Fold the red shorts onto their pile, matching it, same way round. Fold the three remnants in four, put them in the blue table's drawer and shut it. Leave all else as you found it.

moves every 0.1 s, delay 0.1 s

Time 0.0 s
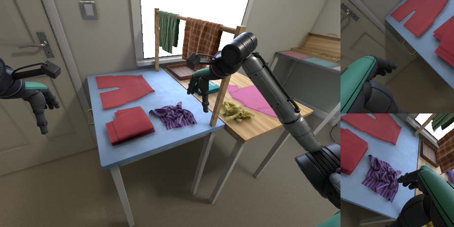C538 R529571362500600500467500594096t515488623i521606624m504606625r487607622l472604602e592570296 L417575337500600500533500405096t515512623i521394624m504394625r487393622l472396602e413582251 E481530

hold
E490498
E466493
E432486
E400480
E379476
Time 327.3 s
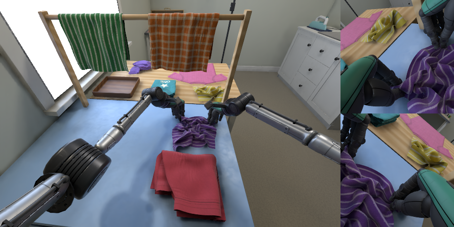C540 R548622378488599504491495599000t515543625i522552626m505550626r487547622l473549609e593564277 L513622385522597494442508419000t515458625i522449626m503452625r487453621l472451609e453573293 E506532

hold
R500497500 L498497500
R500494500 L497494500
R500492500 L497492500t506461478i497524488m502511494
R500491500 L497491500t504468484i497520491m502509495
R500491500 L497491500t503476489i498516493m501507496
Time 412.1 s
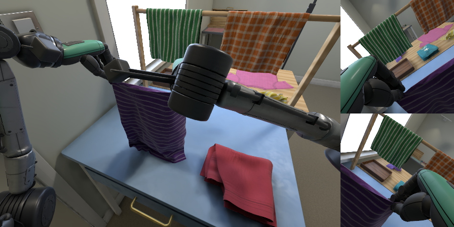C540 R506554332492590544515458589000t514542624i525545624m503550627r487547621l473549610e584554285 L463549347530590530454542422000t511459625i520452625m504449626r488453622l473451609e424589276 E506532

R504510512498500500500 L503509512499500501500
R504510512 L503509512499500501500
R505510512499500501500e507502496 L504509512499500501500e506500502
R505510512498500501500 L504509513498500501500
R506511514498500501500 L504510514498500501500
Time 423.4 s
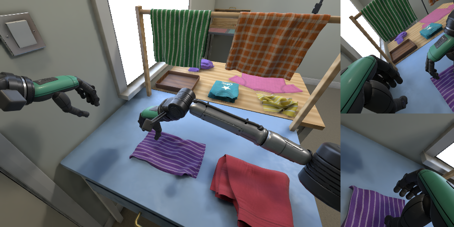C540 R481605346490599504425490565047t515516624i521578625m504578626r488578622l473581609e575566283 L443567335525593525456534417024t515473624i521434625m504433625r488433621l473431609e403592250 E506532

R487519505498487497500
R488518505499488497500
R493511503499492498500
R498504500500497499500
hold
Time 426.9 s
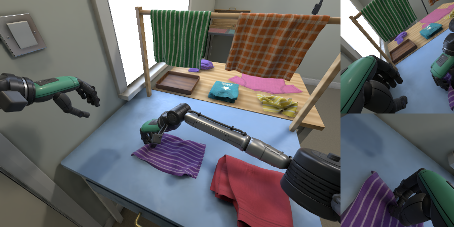C540 R480623347495600500412495548002t515536624i521556626m504551625r487550622l473557609e569570283 L443567335525593525456534417024t515473624i521434625m504433625r488433621l473431609e403592250 E506532

Rt500504500i500494500l500495500
Rt500505500i500493499l500494500
Rt500506500i500493498
Rt500508498m501496498
Rt502519494i498488496m501493497
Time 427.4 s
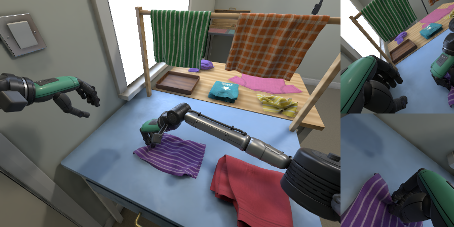C540 R480622347494600500412495548000t515536626i522552626m504550627r487547621l473549610e569570283 L443567335525593525456534417024t515473624i521434625m504433625r488433621l473431609e403592250 E506532

Rt503528488i498483493m501490495
Rt503529487i498482493
hold
R501502500
hold
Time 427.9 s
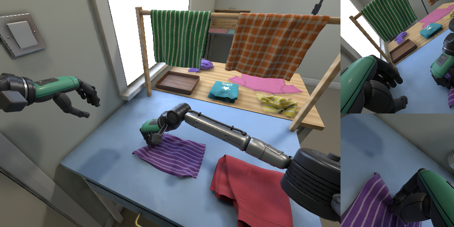C540 R480623347494600500412495548000t514537625i517552626m503548626r487547621l473549609e569570283 L443567335525593525456534417024t515473624i521434625m504433625r488433621l473431609e403592250 E506532

R501501500500500501500
R501498500501500502500
R501494499503500504500
R501489499505500508500
R500487500506500511500
R498487500506500512500
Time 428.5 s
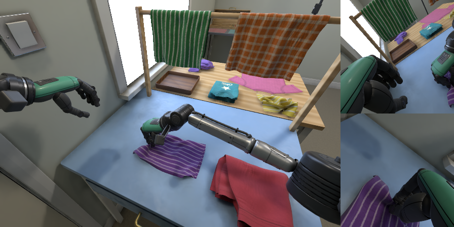C540 R481620347488599504413487548000t514537625i517551626m503548626r487547621l473549609e573571282 L444567335525593525456534417024t515473624i521434625m504433625r488433621l473431609e403592250 E506532

R496487501506499511500
R497492501503499507500
R499496501501499503500
hold
hold
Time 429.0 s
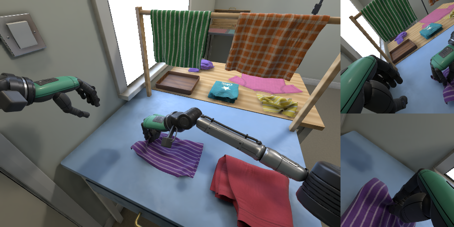C540 R479615348473596511416471545000t514537625i517551626m503548626r487547621l473549609e577574279 L443567335525593525456534417024t515473624i521434625m504433625r488433621l473431609e403592250 E506532

R495498501500500501500
R490495503501499503500
R488494505502499503500
R488494505502499503500
R489494505502499503500
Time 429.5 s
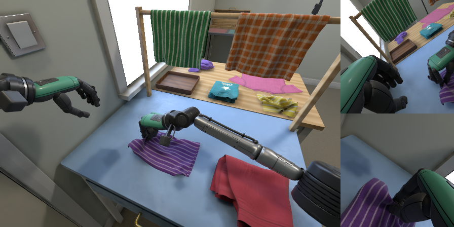C540 R475613349470594512416467544000t514537625i517551626m503548626r487547621l473549609e574574279 L443567335525593525456534417024t515473624i521434625m504433625r488433621l473431609e403592250 E506532

R489493504502499503500
R490492504501500503500
R491490503501500502500
R492490503501499501500
R491490503501499502500e494494505
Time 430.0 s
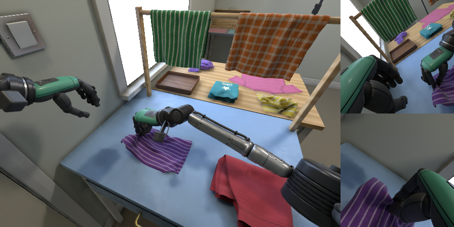C540 R469609351465592514417462542000t514537625i517551626m503548626r487547621l473549609e570574281 L443567335525593525456534417024t515473624i521434625m504433625r488433621l473431609e403592250 E506532

R491490504501499502500
R493490504
R498488501500499501500
R503485498
R505485497
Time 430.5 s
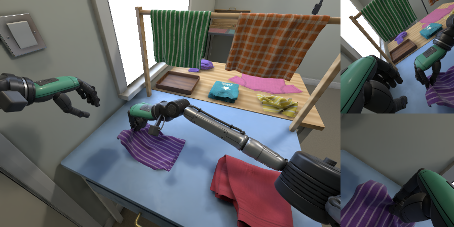C540 R466604353462591515418460540000t514537625i517551626m503548626r487547621l473549609e567571283 L444567335525593525456534417024t515473624i521434625m504433625r488433621l473431609e404592250 E506532

R505486498
R504491499
R501497499500499500500
hold
hold
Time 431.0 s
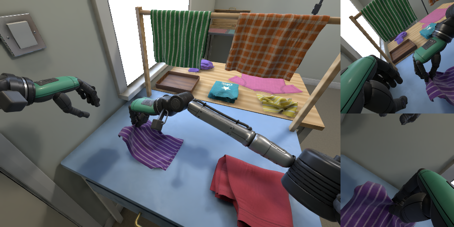C540 R468598352462591515417459539000t514537625i517551626m503548626r487547621l473549609e570570283 L443567335525593525456534417024t515473624i521434625m504433625r488433621l473431609e403592250 E506532

hold
hold
R500499500
hold
hold
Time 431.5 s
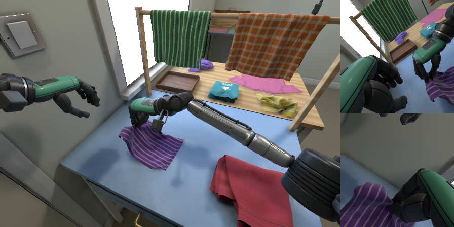C540 R468598352462591514417459539000t514537625i517551626m503548626r487547621l473549609e569570283 L443567335525593525456534417024t515473624i521434625m504433625r488433621l473431609e403592250 E506532

hold
hold
hold
hold
hold
R506499498501501501500
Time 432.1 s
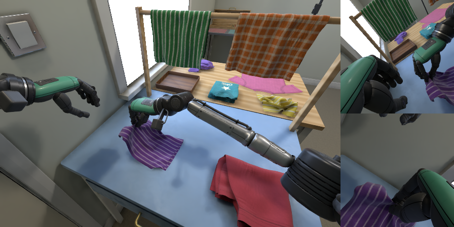C540 R468598352462591514417459539000t514537625i517551626m503548626r487547621l473549609e569570283 L443567335525593525456534417024t515473624i521434625m504433625r488433621l473431609e403592250 E506532

R511497496501502502500
R514496495501503502500
R513496495501502502500
R513497496501502502500
R513498495501502503500
